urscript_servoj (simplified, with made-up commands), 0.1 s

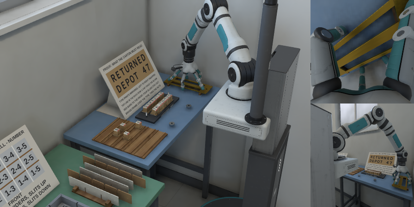R joints 41 48 95 -3 36 56, 490 -380 21, 0 -5 -100, -6 -100 5, 121, tips 0 -69 147, 112 -36 130, 40 56 147, -40 56 147, -113 -36 129. Torso joints 754. Base. Camera -392 1678 1220, 41 -76 -51, -88 -47 -1
servoj([0.7092, 0.8331, 1.6514, -0.0596, 0.6266, 0.9724])
rq_move(59)
set_thumb([0.000, -0.069, 0.147])
set_index([0.112, -0.036, 0.130])
set_middle([0.040, 0.056, 0.147])
set_ring([-0.040, 0.056, 0.147])
set_little([-0.113, -0.036, 0.129])
set_torso([0.754])
set_base([0.000, 0.000, 0.0000])

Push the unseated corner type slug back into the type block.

servoj([0.7095, 0.8000, 1.6609, -0.0601, 0.6504, 0.9717])
set_index([0.113, -0.037, 0.129])
set_ring([-0.041, 0.056, 0.147])
set_little([-0.113, -0.037, 0.130])
set_base([0.000, 0.000, 0.0001])
